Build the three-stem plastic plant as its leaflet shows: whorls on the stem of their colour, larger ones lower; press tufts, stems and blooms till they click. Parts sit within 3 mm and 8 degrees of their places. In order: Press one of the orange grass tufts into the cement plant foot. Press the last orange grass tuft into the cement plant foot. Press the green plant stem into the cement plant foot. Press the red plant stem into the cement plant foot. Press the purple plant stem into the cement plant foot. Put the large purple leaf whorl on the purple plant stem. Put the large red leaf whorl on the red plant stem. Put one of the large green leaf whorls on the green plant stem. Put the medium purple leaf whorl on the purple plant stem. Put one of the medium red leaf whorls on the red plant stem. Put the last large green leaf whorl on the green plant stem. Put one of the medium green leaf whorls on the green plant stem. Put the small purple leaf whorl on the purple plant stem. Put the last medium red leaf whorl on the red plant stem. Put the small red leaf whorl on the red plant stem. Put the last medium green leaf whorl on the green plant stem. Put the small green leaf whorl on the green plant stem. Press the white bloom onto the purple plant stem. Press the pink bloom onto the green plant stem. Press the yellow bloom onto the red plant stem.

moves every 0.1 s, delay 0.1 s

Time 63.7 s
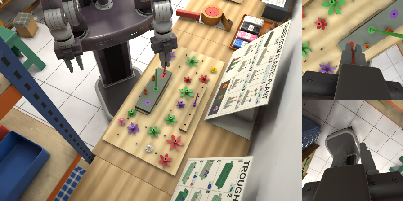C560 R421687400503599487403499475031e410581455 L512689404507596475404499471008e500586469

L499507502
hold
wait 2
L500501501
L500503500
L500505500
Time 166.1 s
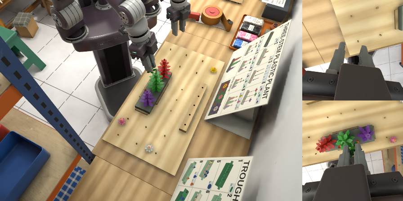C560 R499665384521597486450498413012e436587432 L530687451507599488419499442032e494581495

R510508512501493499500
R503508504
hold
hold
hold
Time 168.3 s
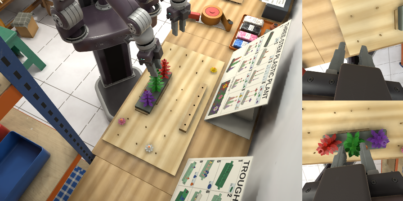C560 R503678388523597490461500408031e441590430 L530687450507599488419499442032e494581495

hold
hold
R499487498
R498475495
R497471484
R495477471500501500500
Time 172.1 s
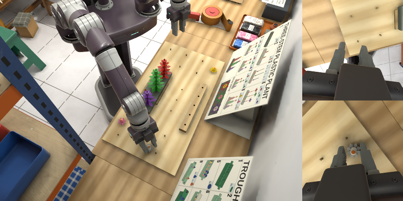C560 R495711321519593468416499445032e450627392 L530687450507599488419499442032e494581496

hold
hold
hold
R500493502
R500484503
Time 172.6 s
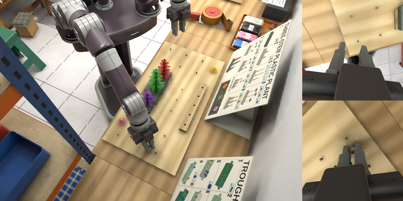C560 R495711321519593468416499445012e450627392 L530687450507599488419499442032e494581496

R499476510500498499500
R498470523500496500500
R498467534500495500500
R498467540500495500500
R498469542501495500500
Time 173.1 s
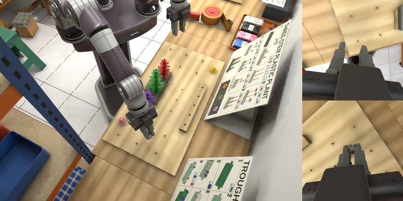C560 R495698329522592468419499441012e448615399 L530687450507599488419499442032e494581496

R498471543501495501500
R498473545501495501500
R498473546501495501500
R498476546502495500500
R497479546502495500500
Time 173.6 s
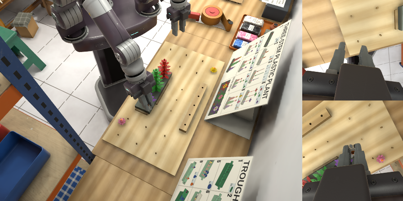C560 R495683352524592470424498435012e442598416 L530687450507599488419499442032e494581495

R498485540501495500500
R498494530501495501500
R499502519501496501500
R500507508
R500506502
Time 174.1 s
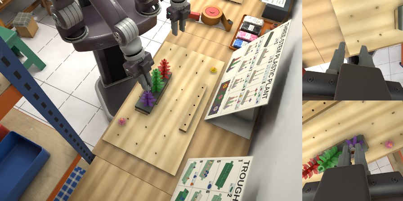C560 R495678370526593473430499428012e437590427 L530687451507599488419499442032e494581495

R499503501
hold
hold
hold
R499500500
R499502500500499500500
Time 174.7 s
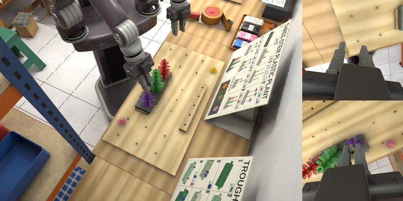C560 R495680370526593474430499428012e437591427 L530687451507599488419499442032e494581495

R499505500
R499506501
hold
hold
hold
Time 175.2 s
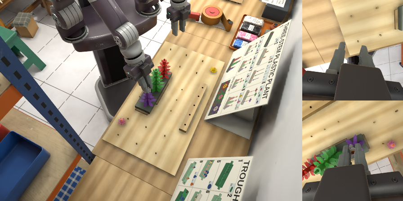C560 R495682370526593474431499427012e438591426 L530687450507599488419499442032e494581495

R500503500
R500506500
R499508500
R499509501
R499510501
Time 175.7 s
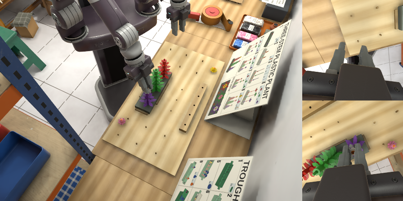C560 R495683370527593473431499427012e438592426 L530687451507599488419499442032e494581495

hold
R499505500
R499500501
R499498500
R499496500
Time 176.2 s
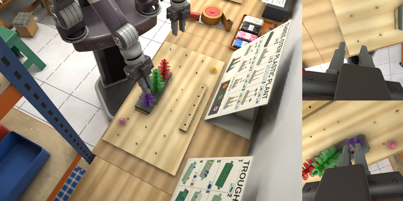C560 R495683370526593474431499427012e438592426 L530687450507599488419499442032e494581495

hold
hold
hold
hold
R499497501500500500519
hold
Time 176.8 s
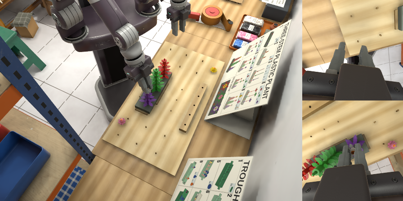C560 R495683370526593474431499427012e438592426 L530687450507599488419499442032e494581495

hold
hold
R498495500500501500500
R497485498500503500500
R490481495500504500500
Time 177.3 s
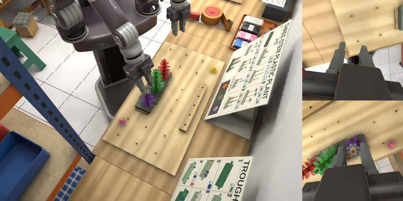C560 R494681370526593474430499428031e438591426 L530687450507599488419499442032e494581495

R481486489500504500500
R472499484500504500500
R466514479500505500500
R464525478499505500500
R465531479499504500500
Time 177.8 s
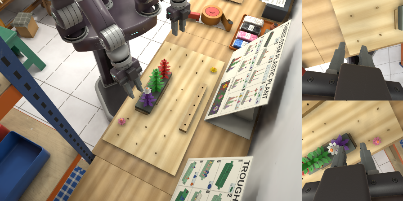C560 R482680363524593472425500434031e433590426 L530687451507599488419499442032e494581495

R467535481500504500500
R470537483500504500500
R476534487499505501500
R485527492499505501500
R492519496
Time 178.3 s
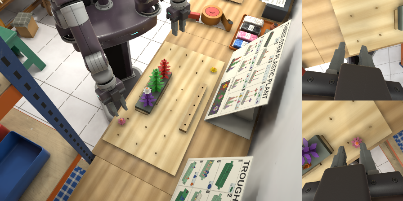C560 R468697354523593471421500439031e431595416 L530687450507599488419499442032e494581495

R496508499499501500500
hold
R499499501
hold
R501504499
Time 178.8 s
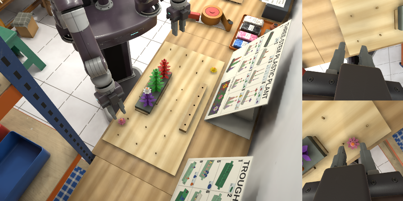C560 R466702353522593469419500441031e432598413 L530687450507599488419499442032e494581495

R503512497
R503517495
R503517495
R503513497
R502508499
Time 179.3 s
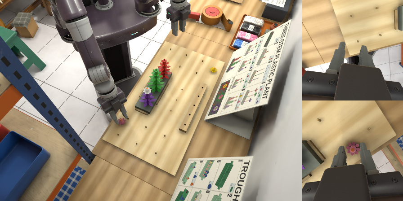C560 R467709351522593470419500441031e434602409 L530687450507599488419499442032e494581495

R501503499
hold
hold
hold
R499499501500501500469
hold
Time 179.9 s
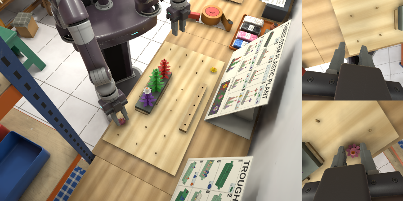C560 R468711351522593469419500441031e435604408 L530687450507599488419499442032e494581495

hold
hold
R500494501
R501485502
R505474507
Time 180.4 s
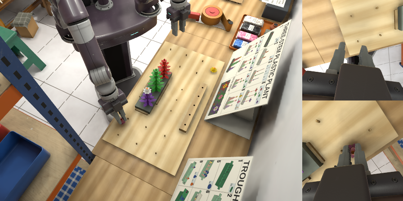C560 R468709351521593469419500442012e435603408 L530687450507599488419499442032e494581495

R511466514
R517461520
R521460523
R523462525
R524463526
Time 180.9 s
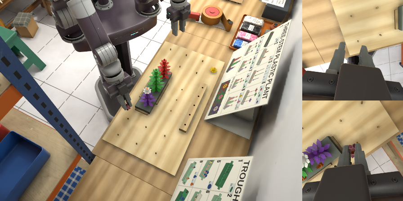C560 R476691359521593468418499442012e433594419 L530687450507599488419499442032e494581495

R525464527
R526464528
R527466529
R528469530
R529472531
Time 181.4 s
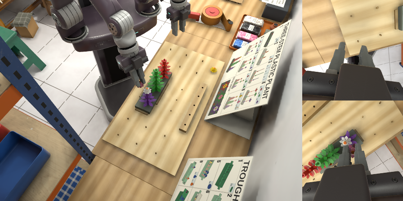C560 R489673373520592468418498442012e433587432 L530687451507599488419499442032e494581495

R530477532
R526486529
R521497523
R513505514
R506508506
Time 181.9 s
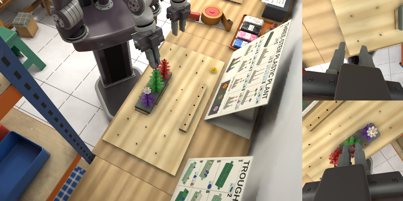C560 R503665386520592468418498443012e435586438 L530687451507599488419499442032e494581495

R501506502
hold
hold
hold
R499501500
R499503500501500500500
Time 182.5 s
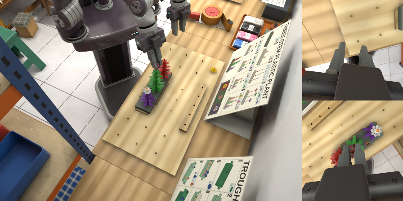C560 R504667387521593468418499442012e437587438 L530687451507599488419499442032e494581495

R498505500
R499506500
hold
R499501501
hold
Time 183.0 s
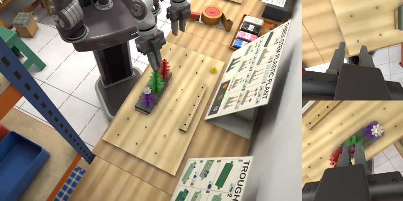C560 R503670387521593469418499442012e438588437 L530687451507599488419499442032e494581495

hold
R499502500
R499506500
R499508500
R499509500
R499510500
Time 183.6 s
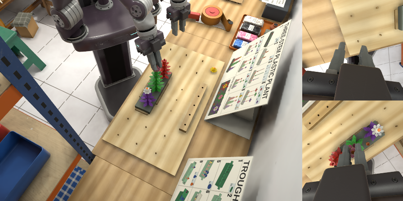C560 R503671387521593469418499442012e438588437 L530687451507599488419499442032e494581495

hold
R500504500
R499500500
R500497500
R500496500
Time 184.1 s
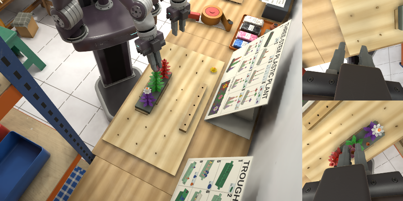C560 R503671387521593469418499442012e438588437 L530687451507599488419499442032e494581495

hold
hold
R499495501
hold
R499496501
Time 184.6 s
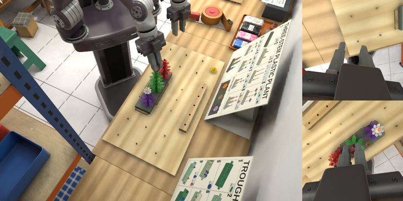C560 R504671387521593469418499442012e438588437 L530687450507599488419499442032e494581496

hold
R499497501500500499519
hold
hold
hold
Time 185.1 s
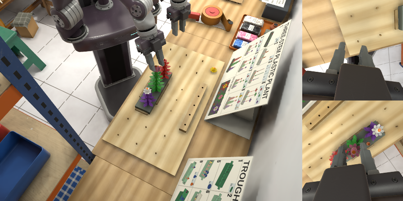C560 R504670387522593469418500442031e438588437 L530687451507599488419499442032e494581495

R496497504500502501500 L504499496499498499500
R490491512502504502500 L511497490497495498500
R480490516503505502500 L521499483496493497500
R469494516503505502500 L530503475496492496500
R459501512503505502500 L535509470496491496500
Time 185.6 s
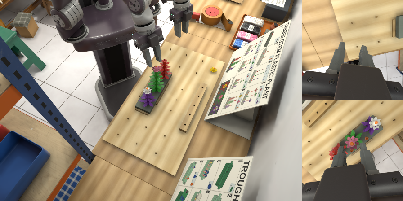C560 R500668391519594470416499446031e434586440 L535687446510598485422499437032e497581492

R452506508503505502500 L537513468496491495500
R447509506504506503500 L538515468496492495500
R446511505504506503500 L538516468495492495500
R446512504504506503500e477492512 L538517469495492494500e517510483
R445513504504506503500e479493512 L537518470496492494500e527518470
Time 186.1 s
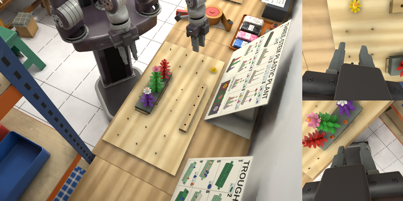C560 R475671396513596474411500454031e419582447 L554694430519596481433499426032e513586475

R446514504503506503500e482495512 L532516474496492494500
R447514502503506503500 L525513480496491495500
R446514502504506502500 L516507488497493495500
R445515503504506502500 L507502495
R446516503503506503500
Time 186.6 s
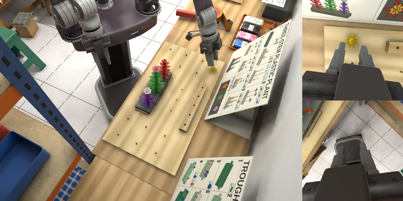C560 R448678398509598480407501464031e410580454 L569702417530593480445500417032e523594463

R448516503503505503500 L500498501
R454514502503505503500
R464513502503506503500
R477509502503505502500
R489504501
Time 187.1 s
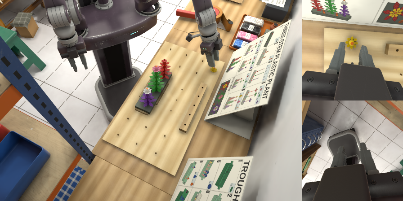C560 R424686400505599485404501473031e410581456 L570702417531593479445500416032e523595463

hold
hold
hold
L502508499
L505516497
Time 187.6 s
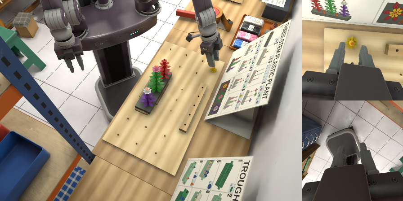C560 R422687400504599487403500475031e410581455 L570702417531593479445500416032e523595463

L506519497
L505515497
L503510498
L501505499
hold
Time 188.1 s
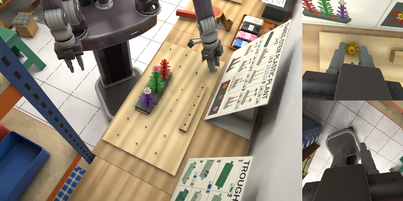C560 R422687400504599487403500475031e410581455 L572710415531593480445500416032e527601459

hold
hold
L500499501500500500468
hold
hold
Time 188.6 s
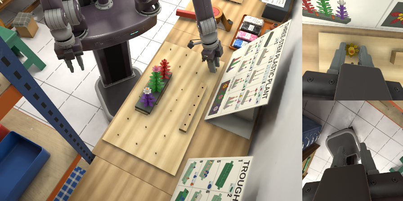C560 R422687400504599487403500475031e410581455 L572711415531593479445500416015e527601459

hold
L499498500
L498489500499502500500
L496478499499505500500
L486469498500509500500
L474465496501512500500
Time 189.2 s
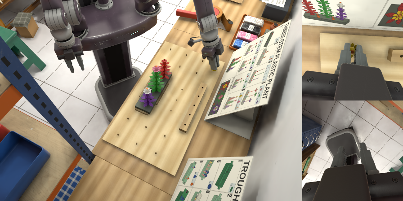C560 R422687400504599487403500475031e410581455 L572706415531592477443499418013e526598460

L465464493501514500500
L459466492500515501500
L456470492500515501500
L455471491500515501500
L453473491501515501500
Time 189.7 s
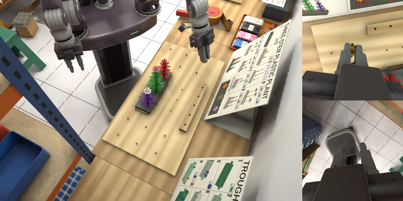C560 R422687400503599487403500475031e410581455 L554689412525592471425500434013e512586469

L452475490500516501500
L452477490500516501500
L452478490500515501500
L452481491500515502500
L453485491500515502500
